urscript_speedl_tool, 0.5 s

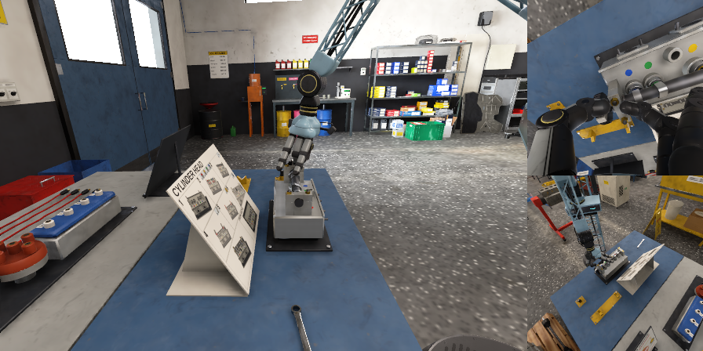R 127 289 951, -11 99 5, -48 -1 -88, 14, tips 0 -20 158, 30 122 159, 0 17 160, -30 122 159. Base. Camera 465, -1 33 94, 100 3 0

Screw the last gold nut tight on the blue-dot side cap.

speedl(in_tool([0.003, -0.001, 0.002, -0.02, 0.00, -2.11]), a=5)
rq_move(232)
set_thumb([0.000, 0.000, 0.000])
set_index([0.000, 0.000, 0.000])
set_middle([0.000, 0.000, 0.000])
set_ring([0.000, 0.000, 0.000])
set_base([0.000, 0.000, 0.000])
